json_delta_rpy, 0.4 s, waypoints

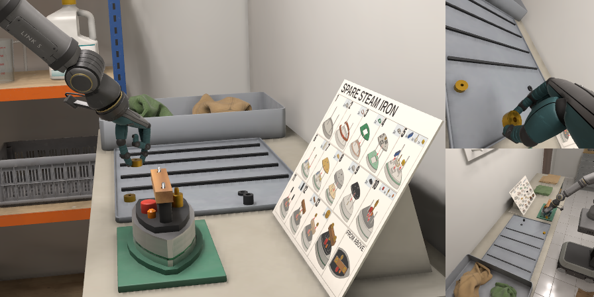R 468 200 122, 0 0 -100, 83 56 0, 10, tips 13 23 104, 13 54 105, 6 38 53. Base. Camera 453 -1154 467, 14 96 -24, 99 -15 -4

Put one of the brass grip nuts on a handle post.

{"arm": {"position": {"x": 26.0, "y": -101.2, "z": 41.2}, "rotation": {"roll": 0.4, "pitch": -0.1, "yaw": 24.7}, "grip": 0.00, "thumb": {"thumb_x": 1.9, "thumb_y": 14.9, "thumb_z": -4.3}, "index": {"index_x": 1.7, "index_y": -15.1, "index_z": -4.9}, "middle": {"middle_x": 0.0, "middle_y": 0.0, "middle_z": -0.1}}}
